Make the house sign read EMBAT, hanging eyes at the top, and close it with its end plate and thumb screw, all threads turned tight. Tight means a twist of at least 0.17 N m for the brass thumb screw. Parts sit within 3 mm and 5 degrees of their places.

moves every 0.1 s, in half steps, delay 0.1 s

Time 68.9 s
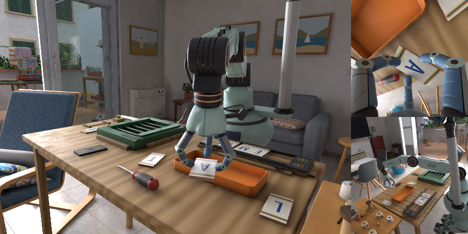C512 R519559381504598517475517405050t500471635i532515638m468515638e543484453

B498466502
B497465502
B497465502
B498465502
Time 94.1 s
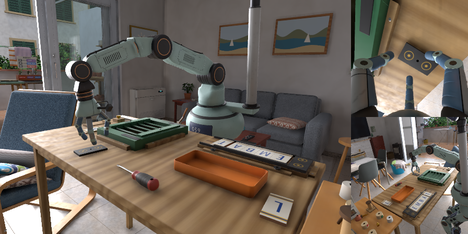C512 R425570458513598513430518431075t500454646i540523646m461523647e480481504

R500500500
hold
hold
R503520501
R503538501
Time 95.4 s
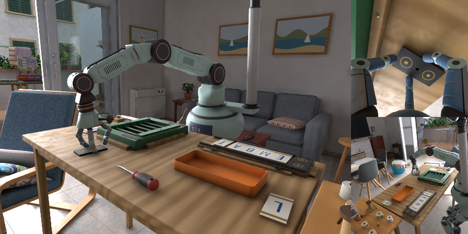C512 R425580458512598512430518431060t500463639i534519640m467519639e479486503

R500512500t500502498
R501516502t500501498
Rt500502498i501502502
Ri499501500m502501500
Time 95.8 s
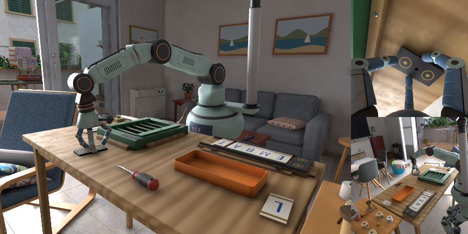C512 R425581458512599511430516431058t500466635i534518641m466518640e479486503

Rt500500503i495499499m505498499
Rt500501503i491497498m509496498
Rt500503502i488496498m511495498
Rt500504500i489496498m511496498
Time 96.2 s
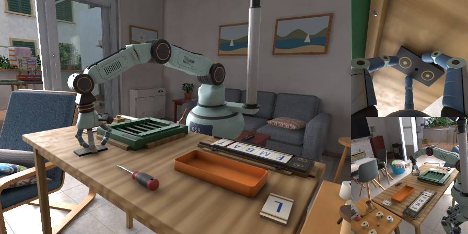C512 R425581458511599511430516431056t500467637i534517639m466517639e479486503

hold
hold
R504504502
R504494502
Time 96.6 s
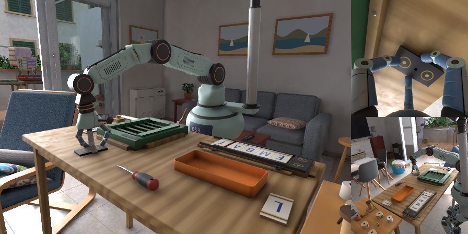C512 R425581458512599512430516431052t500471637i534516639m467516639e479486503

R501486502
R500476500
R500464500t500499500i492499498m508499498
R500454500t500499500i491499498m509498498
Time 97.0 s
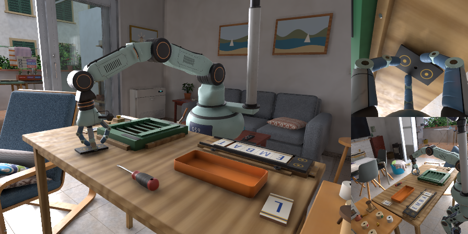C512 R425577458512598512430517431051t500471637i532515640m468515639e480484503

R501452502t500499500
R501458502t500501500
R500476500t500501500
hold
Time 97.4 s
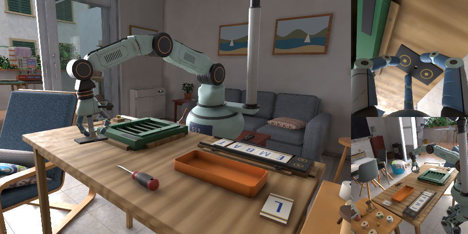C512 R425568459512598512430517431051t500471637i533515640m468515640e481478504

R500500500
hold
hold
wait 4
R511478502
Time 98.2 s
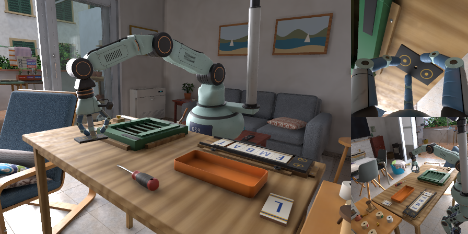C512 R425568459512598513430518431050t500471637i533515640m468515640e481479504

R525458506
R554454513
R581466522502498499500
R597480526
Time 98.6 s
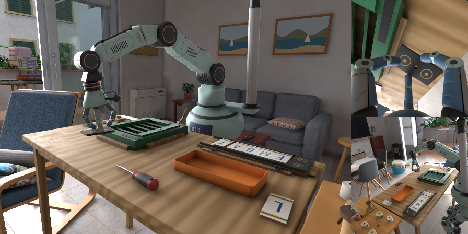C512 R436560461512598513430518430050t500471637i533515640m468515640e488462507

R604494526503498498500
R605500528502496496500
R603500527502496496500m509499497
R603498527
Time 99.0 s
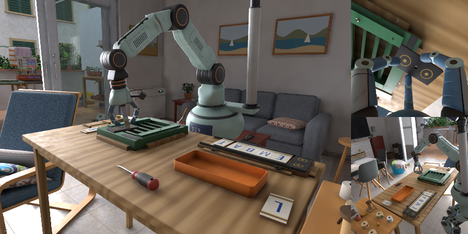C512 R457559467513598514432519429050t500471637i533515640m468515640e498450510

R603498527503498498500
R604500529503496498500
R603500527
R603500527502498496500
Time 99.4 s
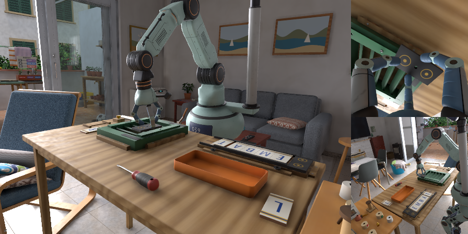C512 R479559473513598516434521428050t500471637i533515640m468515640e509439514

R604500526502498496500
R604500526502496496500
R604498526
R603498527503498498500
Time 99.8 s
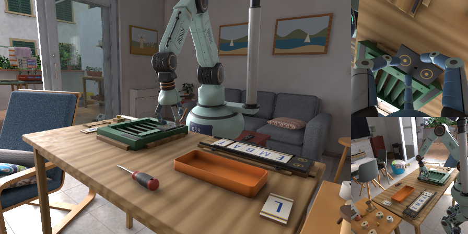C512 R502559480514597518436523427050t500471637i533515640m468515640e519431518

R603500527503498498500
R603500527502496496500
R602504526
R593522524502498496500
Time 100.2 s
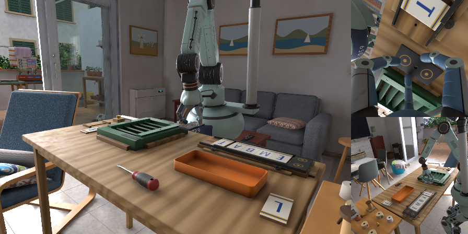C512 R525559486514597520438524426050t500471637i533515640m468515640e528427521

R581542520
R552550512
R526546507
R509528504
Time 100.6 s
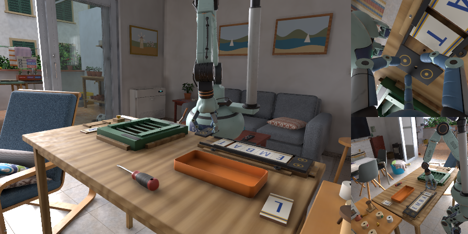C512 R540568490515597521439526425050t500471637i533515640m468515640e532428517

hold
hold
hold
hold
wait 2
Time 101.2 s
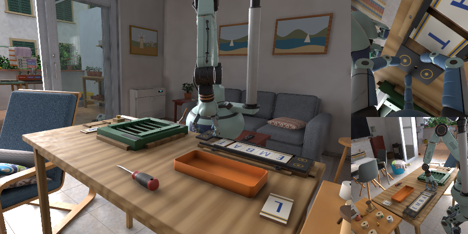C512 R540570490516597521439526425050t500471637i533515640m468515640e532430514

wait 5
R499506498
R499512498
R499512498
R500510500
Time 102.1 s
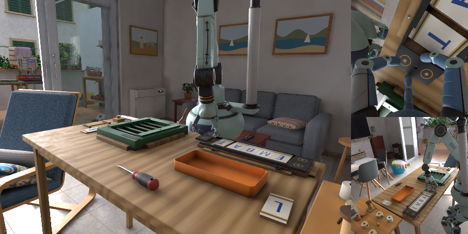C512 R540572490516597521439526425050t500471637i533515640m468515640e532431512

R499508498
R498504497
R499504498497500502500
R500508500493500504500
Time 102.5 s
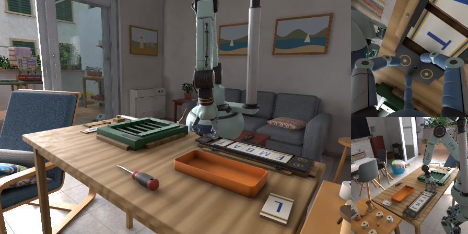C512 R540573490516597521439526425050t500471637i533515640m468515640e531432511

R503510501493500507500
R504508500494498506500
R507504496
R507502493498500501500
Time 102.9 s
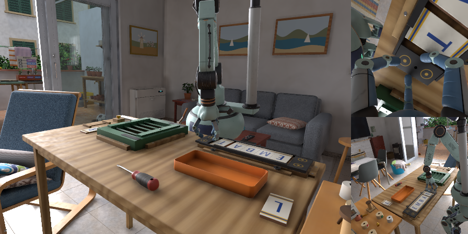C512 R541575489512598516438520424051t500471637i532515640m468515640e532432510

R509502492
R509502492
R504498495499500498500t500498500i494500499m507500498
R500492500498500497500t500494503i499503501m502502501
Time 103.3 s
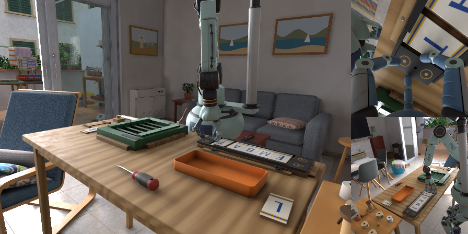C512 R542575488512598515438519424050t500471637i532515640m467515640e534432510

R499492503495500492500t500491505i502505502m498505502
R498494501490500488500t500493504i503505502
R497496502489500486500i503503501
R497498502489500486500
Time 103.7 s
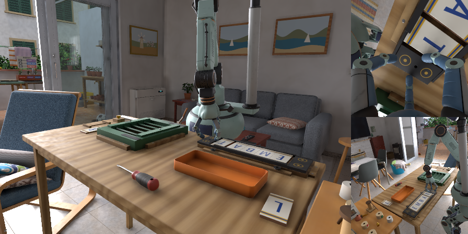C512 R542574488519598510440520423061t500462641i534519642m466519642e532431512

R498500501489500490500
R500502500493500493500
R505502497
R512500490t500499500
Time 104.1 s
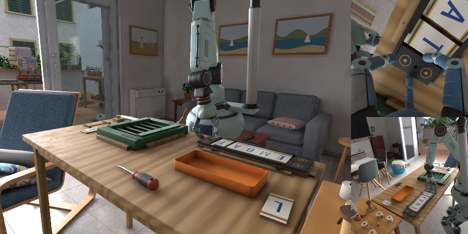C512 R542574488526597504441519422063t500462641i535520642m466520642e529431514

R515500486
R515500486
R516500488t500499500
R516500488
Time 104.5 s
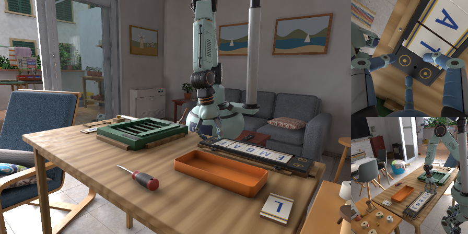C512 R545574485526597504441519422064t500461641i535520642m464519642e530431513

R509500492m502501500
Rt500501500i499499500m503500500
R497492502i499500499m504500499
R494484506501500502500
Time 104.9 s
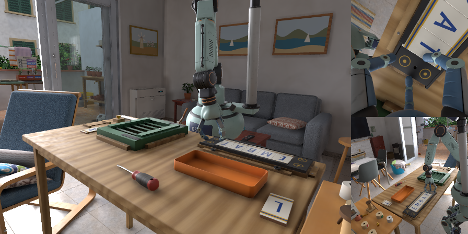C512 R547574484526597504441519422064t500461641i534520642m464520642e531431512

R496476505504500507500
R500472500509500511500m500500499
R503474498511500510500m499500500
R502480499508500509500
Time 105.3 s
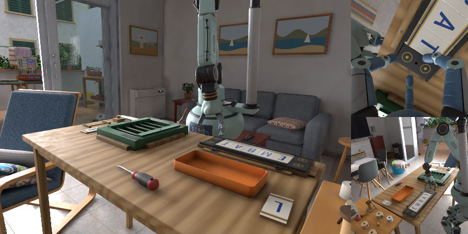C512 R546568485520598508440519423061t500461641i534520641m467520641e533428516

R500488500504500507500
hold
hold
hold
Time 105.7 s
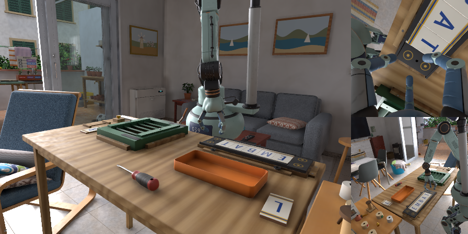C512 R546566485517598511439519423062t500461641i534520641m466520641e535427518

hold
hold
R500502500
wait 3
R491478508t500504495i496497494m504497494
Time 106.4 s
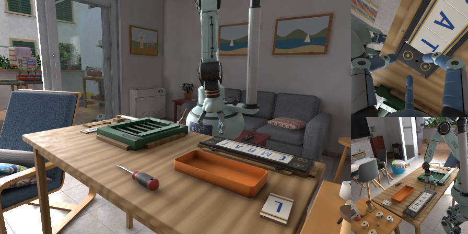C512 R546566485517598511439519423062t500461641i534520641m466520641e535427518

R477460517t500505494
R449462532i496497494m504498494
R425476545499498503500t500501497i496498496m504498496
R410488552498498504500
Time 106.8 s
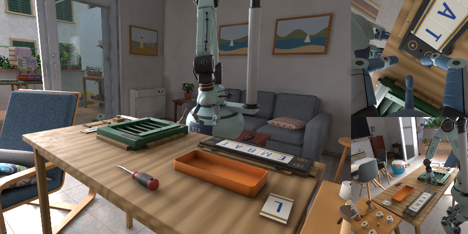C512 R538559490517598510439519423051t500466636i529517635m471517635e534423526

R405496556499498506500t500501499
R406502557499498506500t500500502i498499499m502499499
R409502558499498506500t500503500i494497497m506497497
R407500559499498506500t500503498i500499500m501500500
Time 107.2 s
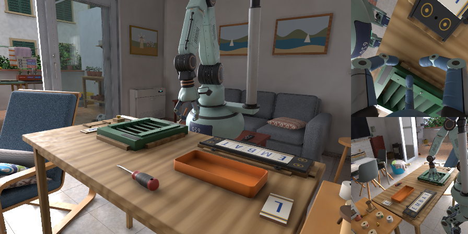C512 R515559503514599508440515422045t500467636i525515632m475515632e529421535

R407500559499496506500i497498499m503498499
R407502562i503501501m497501501
R409502562500498507500m498501501
R409500562500498507500
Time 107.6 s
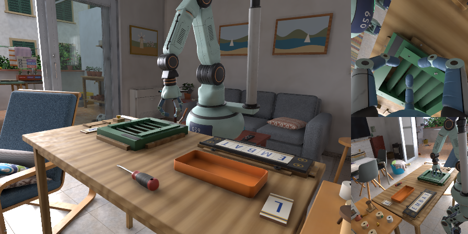C512 R497559514512599507441513420042t500469633i524514632m476514632e525421538

R409500562499498506500i501501501
R410502564499498506500
R410502567
R413500567500498504500
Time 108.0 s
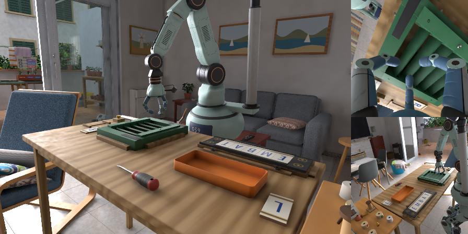C512 R477559528509599505441509419044t500469633i526515633m474515633e518422541

R414500566499496506500
R413502567499498506500
R412502570499498506500
R415500571499498506500
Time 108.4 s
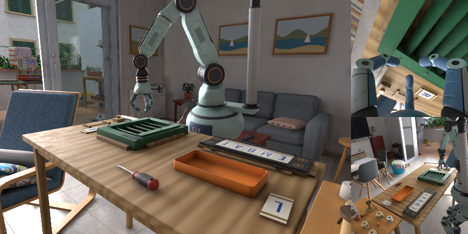C512 R458559543506600503442506418044t500469633i526515633m474515633e508425545

R415500571499498506500
R416502572500498504500
R418502573500498504500
R418500573499498506500
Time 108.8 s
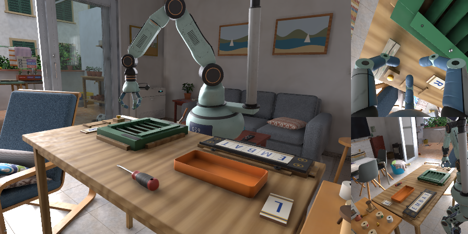C512 R440559558504600502444504417044t500469633i526515633m474515633e498430551

R420502572499498506500
R425516569499498506500
R430532561
R450544541
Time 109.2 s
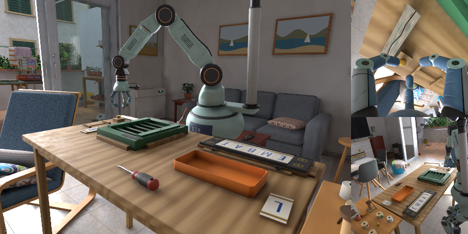C512 R423561573501600500445501417044t500469633i526515633m474515633e487438559

R473544522
R491526508
hold
hold
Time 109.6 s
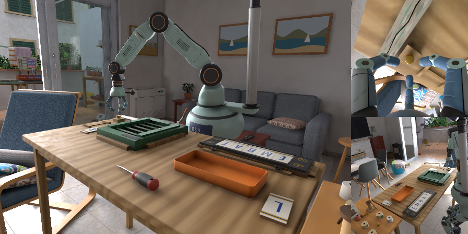C512 R417568578500600500445501417044t500469633i526515633m474515633e479445563

hold
R501520497t500505500i495497500m504498500
R501538497498500501500t500504499i497498499m503498499
R499544498t500504500i496498500m504498500
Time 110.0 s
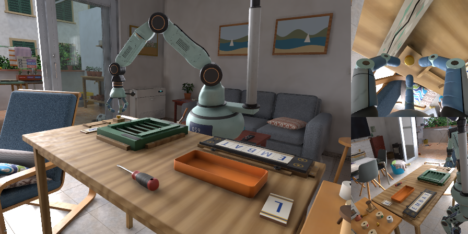C512 R417571577500600500445500417040t500472633i524514633m476514633e478446562

R500536500t500502499i497498499m503498499
R502522499t500502500i499499500m501499500
Rt500502499i497498499m503498499
Rt500499500i500500501m500500501
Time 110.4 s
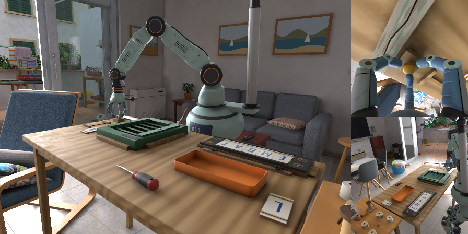C512 R417577577500600500445500417034t500475632i522512632m479512632e475450563

Rt500501499i497498499m503498499
Rt500504501i497498501m503498501
Ri496498500m504498500
Rt500504501i496498501m504498501
Rt500504500i496498500m504498500
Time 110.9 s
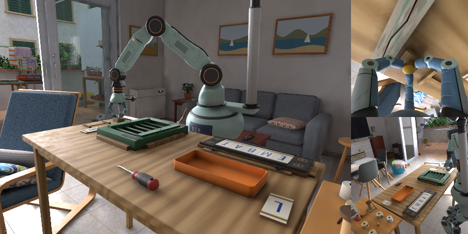C512 R417577577500600500445500417025t500479633i518510633m482510632e475450563

Rt500504500i496498500m504498500
Rt500500499i499499499m501499499
Rt500501498i496498497m504497497
Rt500504496i492496494m507495494
Rt500506496i491495494m509495494
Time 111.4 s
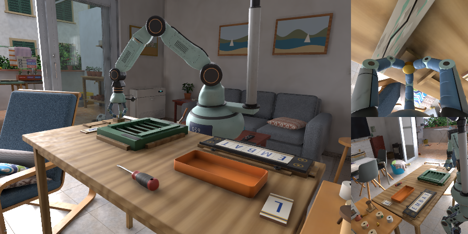C512 R417577577500600500445500417021t500480632i515509632m484509632e475450563

hold
hold
hold
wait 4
R500494500
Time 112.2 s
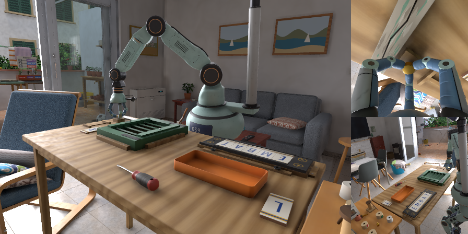C512 R417577577500600500445500417019t500481632i514508632m485508631e475450563

R500486500
R500482500
R500480500
R500470500
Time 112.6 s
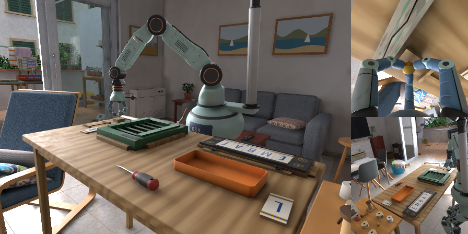C512 R417574577500600500445500417019t500481632i514508632m485508631e476448563

R500462500
R500460500
R500464500
R500480500
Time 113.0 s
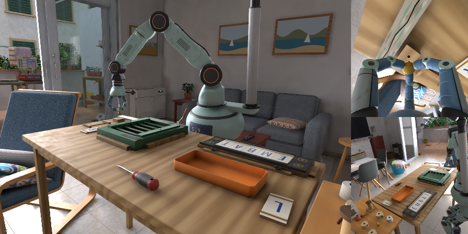C512 R417566577500600500445500417019t500481632i514508632m485508631e479444562

R500494500
hold
hold
R507478493
R517456482500496500500
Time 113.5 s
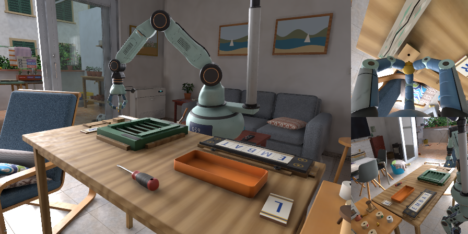C512 R418564577500600500445500417019t500481632i514508632m485508631e481443562

R535456461500472500500
R550468440502448499500
R559482422502434499500
R564494414500428500500i493495496
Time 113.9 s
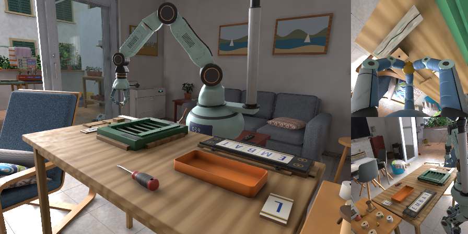C512 R426556567500600500469500405019t500481632i514508632m485508631e489436557

R567500415499426498500
R569500418499426498500
R570500420500424500500
R571500422500424500500
